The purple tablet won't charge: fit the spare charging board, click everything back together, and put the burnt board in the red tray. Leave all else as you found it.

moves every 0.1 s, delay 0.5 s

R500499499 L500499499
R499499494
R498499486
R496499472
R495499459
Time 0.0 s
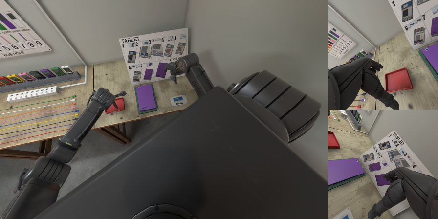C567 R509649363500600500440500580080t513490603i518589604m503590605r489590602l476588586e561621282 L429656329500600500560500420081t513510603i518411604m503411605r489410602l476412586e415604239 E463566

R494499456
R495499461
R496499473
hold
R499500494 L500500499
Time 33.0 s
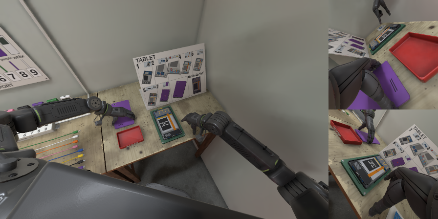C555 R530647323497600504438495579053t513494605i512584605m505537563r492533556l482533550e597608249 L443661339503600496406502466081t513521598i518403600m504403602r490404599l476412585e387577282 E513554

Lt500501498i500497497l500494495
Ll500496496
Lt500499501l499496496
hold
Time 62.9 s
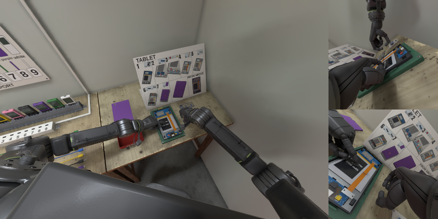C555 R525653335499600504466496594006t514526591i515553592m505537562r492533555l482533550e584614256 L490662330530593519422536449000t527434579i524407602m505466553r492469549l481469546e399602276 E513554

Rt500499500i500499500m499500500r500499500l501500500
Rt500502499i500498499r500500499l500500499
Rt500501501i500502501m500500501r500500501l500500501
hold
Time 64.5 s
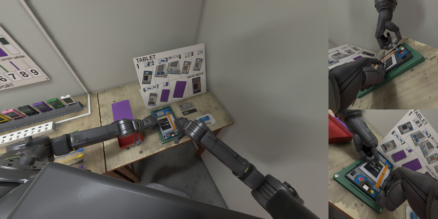C555 R518657324499600504464496593002t515528590i515550591m505537563r492534556l482533550e582618249 L490662331530593519422536449000t527434579i525408602m505466553r492469549l481469546e399602276 E513554

R500500500t500505500i500495500 Li498519504
hold
Ri500497500
Rt500499499i500499499 Li498519504
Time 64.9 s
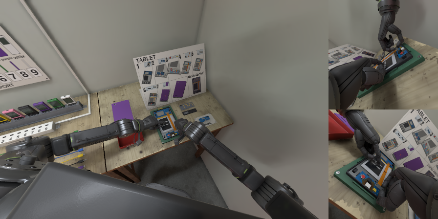C555 R519659324499600504464496593002t515528590i515550591m505537563r492534556l482533550e582618248 L490662331530593519422536449000t527434579i525407602m505466553r492469549l481469546e399602276 E513554

Rt501503498i501496498m500500499r500500499l500500499
Rt501506496i502492495m500500497r500500497l500500498
Rt501508496i502491495l501500498
Rm500500497l501500498
Rm500500497r500500498l501500498
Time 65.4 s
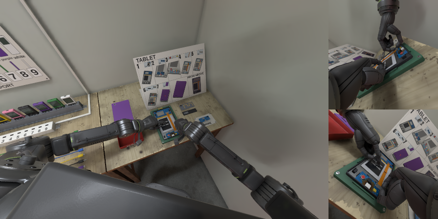C555 R518659324499600504464496593000t514531591i515548593m505537563r492534556l482533550e582618248 L490662331530593519422536449000t527434579i524408602m505466553r492469549l481469546e399602276 E513554

Rr499500498
Rm500500497r499500498l500500498
Rr500500498l500500498
R500499499
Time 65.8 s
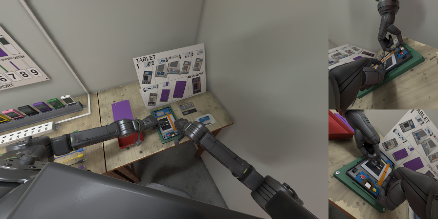C555 R519659324499600504464496593000t515531590i516548592m505537559r492534553l483533548e582618248 L490662331530593519422536449000t527434579i524408602m505466553r492469549l481469546e399602276 E513554

R500496499m500500498r500500498l500500498
R500493499
R500491500
R500492500m500501498r500501498l500501499
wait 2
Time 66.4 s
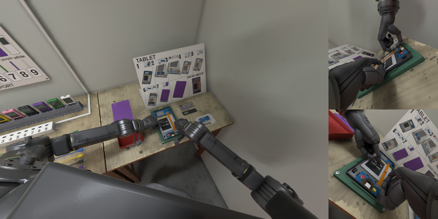C555 R519659324499600504464496593000t515531590i516548592m505537556r492534550l482533545e582618248 L490662331530593519422536449000t527434579i524408602m505466553r492469549l481469546e399602276 E513554

hold
hold
hold
hold
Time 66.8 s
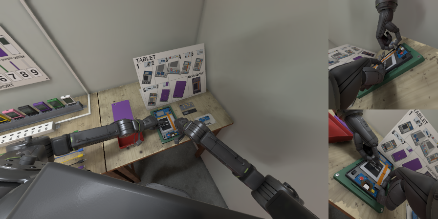C555 R518657324499600504464496593000t514531590i516548592m505537553r492534548l482533544e582618249 L490662331530593519422536449000t527434579i524408602m505466553r492469549l481469546e399602276 E513554

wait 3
R508495500500501500500e508496500
R517491500500503500500t502507496i501492496r500501499l500501499e514494498
R534492502500506500500
R547498502500508500500i500493496
R546513502500508500500t501506497
R536525502500507500500
R521528500
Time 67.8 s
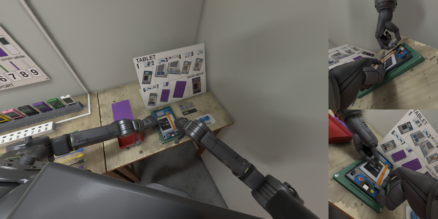C555 R520656324499600504465496593000t514531590i516548592m505538553r492535548l482534543e584617249 L490662331530593519422536449000t527434579i524408602m505466553r492469549l481469546e399602276 E513554

R510523500
hold
Rt501505497i501495497
R500502500t500502499i500498499
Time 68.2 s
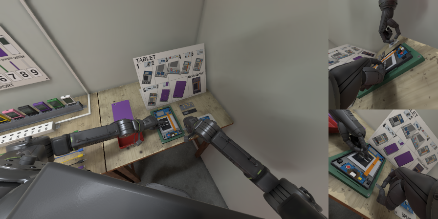C555 R532655324499600504472495596000t515531591i515548592m505538553r492536547l482535543e590615245 L490662331530593519422536449000t527434579i524408602m505466553r492469549l481469546e399602276 E513554

Rt500499500i500501500
Rt500498500i500502500
Rt500498500i500503500
Rt500498500
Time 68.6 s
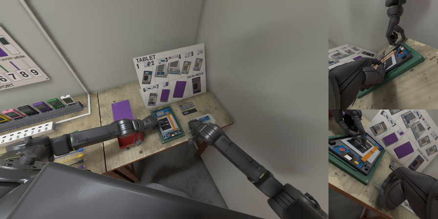C555 R537663325499600504475496597000t515531591i515548592m505538553r492536547l482535543e591616242 L490662331530593519422536449000t527434579i524408602m505466553r492469549l481469546e399602276 E513554

Li498519505
R500500500501500497500
R500499500502500494500
R499499499503501490500
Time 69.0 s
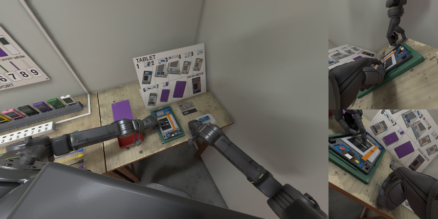C555 R537664325499600504475496597000t515530591i515548592m505538553r492536547l482535543e591616242 L490662331530593519422536449000t527434579i524408602m505466553r492469549l481469546e399602276 E513554

R499499499503501487500m500499502r500500501l500500501 Li498518504
R498499499504501485500m500499506r500499505l501498504
R498499500504501484500m500498506r500499504l500499503
R498499500504501486500t500501500m500499506l501498503 Li498519504
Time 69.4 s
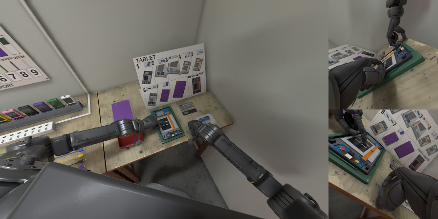C555 R537663325501600505475496597003t515528591i515551592m505538553r492536547l482535543e590616243 L490662331530593519422536449000t527434579i524407602m505466553r492469549l481469546e399602276 E513554

R498499500503500489500t499501500m500500504r500498503l500499504
R499499500502500493500m500501503
R500499499r500499503l500500502
R501500498500500499500l500500501
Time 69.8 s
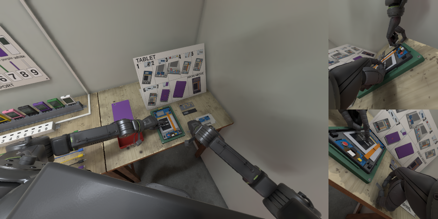C555 R537663325515598508475496597003t515528591i515551592m505537556r492535549l482534545e587618243 L490662331530593519422536449000t527434579i524407602m505466553r492469549l481469546e399602276 E513554

R501499497499500502500
R502497498498500507500r500501501l500500501
R502494499497500511500
R503494500497499513500e514493499
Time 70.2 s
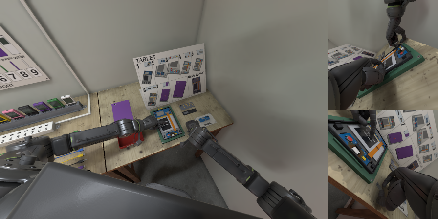C555 R537663325527596511475495597002t515529591i515551592m505536561r492533553l482532549e585619244 L490662331530593519422536449000t527434579i524408602m505466553r492469549l481469546e399602276 E513554

R502494500497499512500r500500501
hold
Li499519504
hold
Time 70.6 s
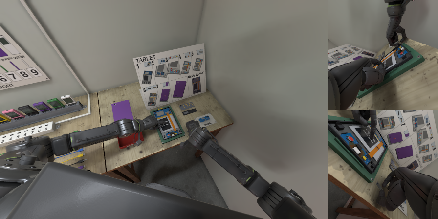C555 R537663324525596511475496597002t514529591i515551592m505537562r492533554l482532549e586618244 L490662331530593519422536449000t527434579i524408602m505466553r492469549l481469546e399602276 E513554

hold
hold
hold
hold
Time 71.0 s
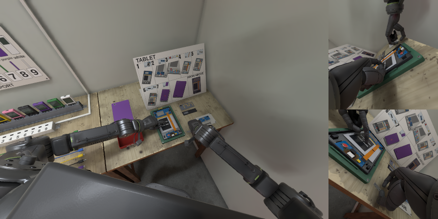C555 R537661324512599507475496597002t514529591i515551592m505537562r492534555l482532550e590616243 L490662331530593519422536449000t527434579i524408602m505466553r492469549l481469546e399602276 E513554

hold
Li498518504
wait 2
R498493501500500501500
R494487505 Li498519505
R484482514499498502500
R474481524499497503500
R465485533499496504500
R459490538499495504500 Li498519504
R457495540499495505500
